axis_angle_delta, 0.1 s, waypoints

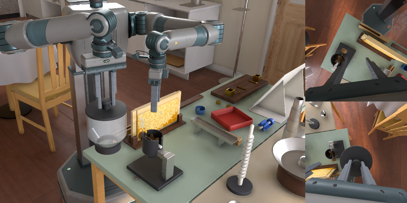R 693 -193 374, 0 0 -100, 0 -100 0, 35. L 577 56 255, 0 0 -100, -81 58 1, 77. Base. Camera 1532 -477 849, -77 42 -47, 46 89 3

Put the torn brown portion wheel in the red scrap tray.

right position: 0.0 0.0 0.1; rotation: 0.19 0.11 -0.98 0.3; gripper: 2.5
left position: 0.5 -1.5 -0.6; rotation: -0.04 -0.06 -1.00 7.5; gripper: 7.3
base: 0.0 0.0 0.0
